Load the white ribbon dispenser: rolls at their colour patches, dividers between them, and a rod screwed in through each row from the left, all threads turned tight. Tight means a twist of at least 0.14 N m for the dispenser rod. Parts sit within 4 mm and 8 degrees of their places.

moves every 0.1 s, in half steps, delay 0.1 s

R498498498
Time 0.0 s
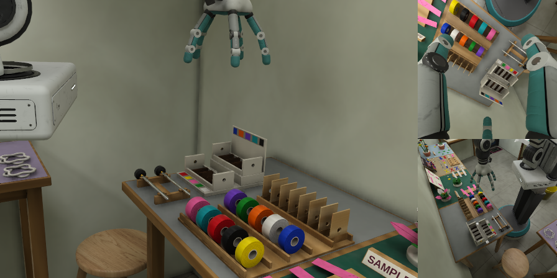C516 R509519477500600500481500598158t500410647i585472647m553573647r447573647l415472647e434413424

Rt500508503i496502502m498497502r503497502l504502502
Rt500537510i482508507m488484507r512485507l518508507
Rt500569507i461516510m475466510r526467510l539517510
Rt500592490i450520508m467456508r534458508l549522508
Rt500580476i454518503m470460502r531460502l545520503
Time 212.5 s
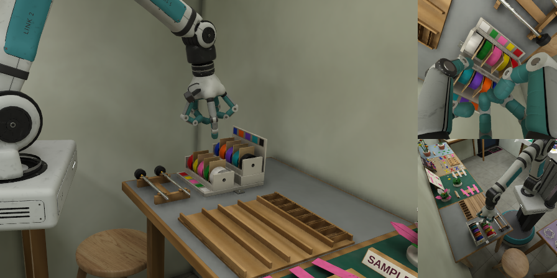C516 R502571524517598512482491598024t500451650i526492609m506502626r495500625l474491608e423465456

R450508497506534492500t500505498m493498500r507498500
R450508499506536492500t500505498m493498500r507498500
R450510499506536492500t500505498m493498500r506499500
R450510499506534492500t500505497m493498500r506500501
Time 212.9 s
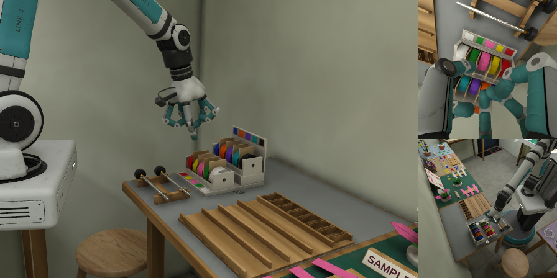C516 R492574523526596511507487599020t500458648i526492609m506501630r495499629l474491608e415463452

R450508499506536492500m493499500r505500501
R450508499508536492500m494500501r505501501
R450510499508536492500m495500501r505501502
R450510497506536494500m495501501r505502502
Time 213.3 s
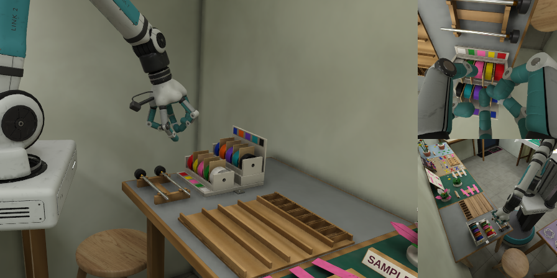C516 R481576523535594507532481593017t500463645i526492609m506501635r494500634l474491608e410462449

R450510499506536494500m496501502r504502502
R452510499506536492500m496501502r503502502
R452510499506536492500m497501502r503502502
R450512499506534492500m498502502r503502502
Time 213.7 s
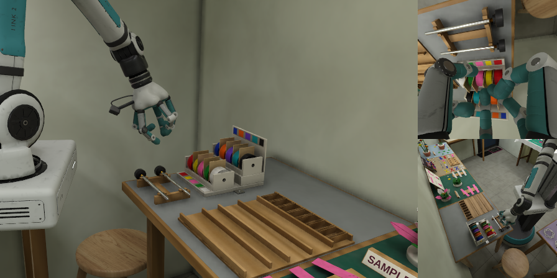C516 R471578523541591502554474580018t500463645i526492609m506504639r494502638l474491608e408461448

R450514499506534492500t500498501m499502502r502503502
R452520499506536494500t500497502m499502502r502503503
R454528501506536494500t500497502m499502502r501503503
R462536499506528494500m499502502
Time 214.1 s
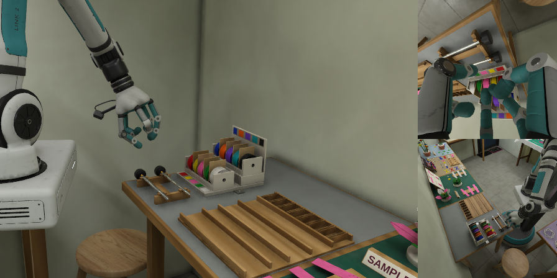C516 R460582523546589494571467563022t500461646i526492609m507506643r494505642l474491608e407462451

R470544499504522496500m500502502r500503503
R482550498502514498500m500502502r500503503
R490550500502508498500r500502502
R496540498
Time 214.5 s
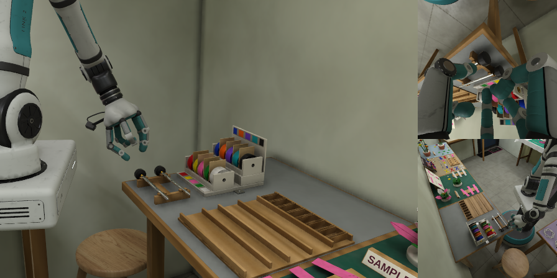C516 R454591523548587489579463549027t500459647i526492609m508510646r493509646l474491608e408464461

R500528498
R500514498
hold
hold
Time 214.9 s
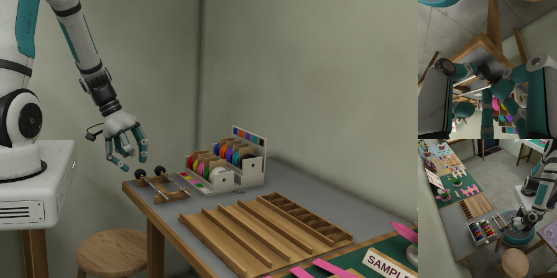C516 R453598523548587488580462547028t500459647i526492609m508510647r493510647l474491608e409465466

hold
R506506496
R510516496
R512522496
R514526496
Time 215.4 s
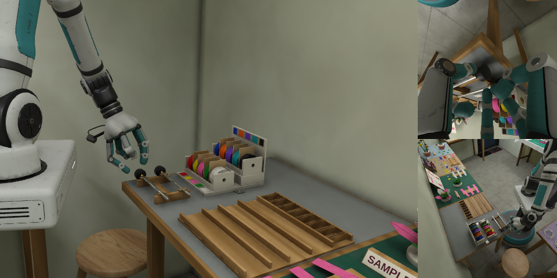C516 R454599523548587488580462547028t500459647i526492609m508510647r493510647l474491608e410466468

R514524494
R510518494
R506508496
hold
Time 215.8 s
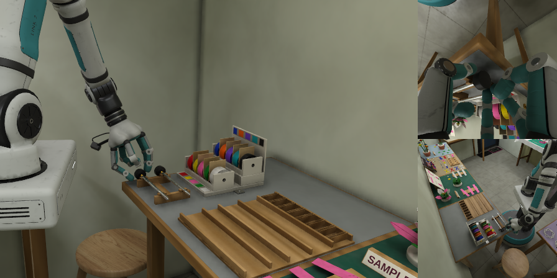C516 R457605522548587488580462548028t500459647i526492609m508510647r493510647l474491608e412468472

hold
hold
Rt500510500m492490493r508490493
hold
Rm493490493r508490493
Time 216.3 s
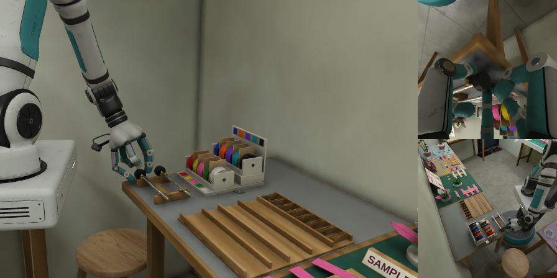C516 R457605522548587488580462548028t500459647i526492609m508510647r493509647l474491608e412468472

Rt500511498m492492493r508491492
Rt500517495r509492492
Rt500520493
Rt500523491
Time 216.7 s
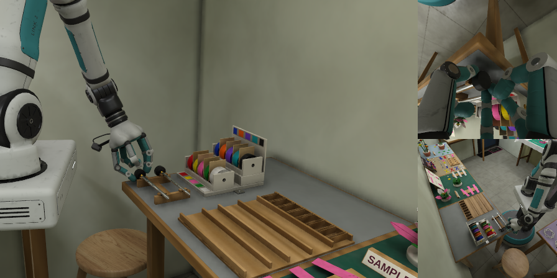C516 R457605522548587488580462547019t500464649i526492609m506506644r494506645l474491608e412468472

Rt500523490m492491493r509491493
Rt500523490m492490492
hold
hold
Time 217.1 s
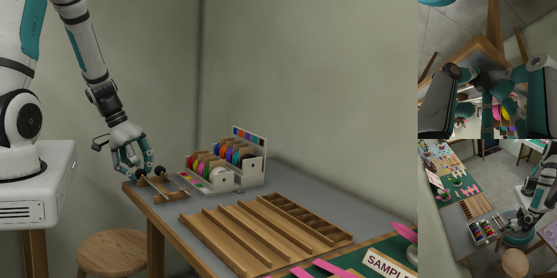C516 R457605522548587488580462547020t500467648i526492609m506508645r494508646l474491608e412468472

hold
R498488500
R498474500
R496460504
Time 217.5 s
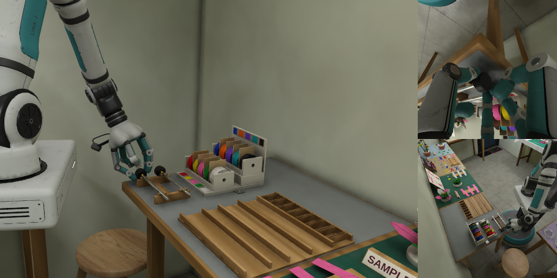C516 R457605522548587488580462548020t500467648i526492609m506509646r494509646l474491608e412467471

R494454512
R495464538
R499480566500500498500
R500496588
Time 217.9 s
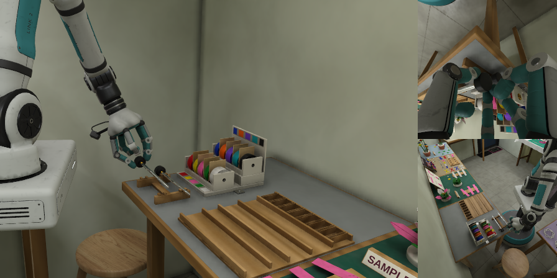C516 R456596526548587489579462547020t500468648i526492609m506509646r494510646l474491608e410466467

R500502596500502498500
R502502598500502496500
R500502598
R500502598502500496500
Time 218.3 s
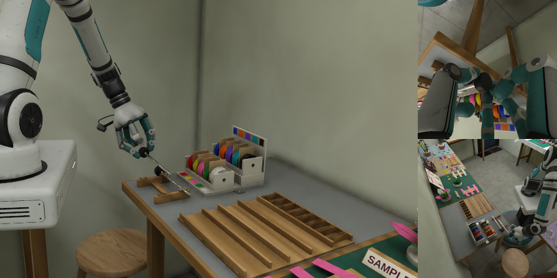C516 R456596547550586488579461547020t500468648i526492609m506509646r494510647l474491608e411472481

R500502596
R500502596500500498500
R502502596500500496500
R514506588
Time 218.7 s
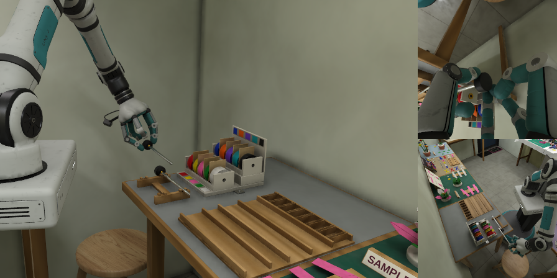C516 R455597566551585488579460546020t500468648i526492609m506509646r494510647l474491608e412482495

R528510575
R545514551
R553516531
R546512515
